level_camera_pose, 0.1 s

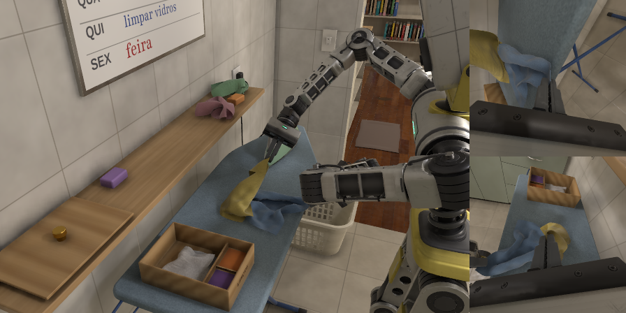R 97 614 1054, -45 54 -71, -88 -41 25, 2. L 234 753 1003, -75 64 14, 63 77 -12, 2. Base. Camera 1653, -1 50 87, 100 2 0
R524654514455554429412459525002 L558688501425564514563577488002 B500500500

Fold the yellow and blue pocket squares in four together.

R527656513458554427414452514000 L558688501425564514563577488004
